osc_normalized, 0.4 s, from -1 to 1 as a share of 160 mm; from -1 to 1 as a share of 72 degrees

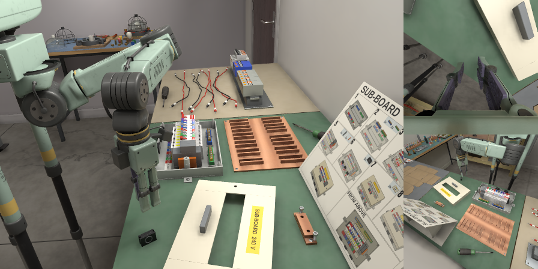R 525 -290 89, -1 1 -100, 63 -78 -2, 29. Base. Camera 664 -850 527, -1 88 -47, 100 -3 -6

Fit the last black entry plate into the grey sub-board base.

[0.008, -0.214, -0.157, -0.002, 0.004, -0.077, 0.52, 0.000, 0.000, 0.000]
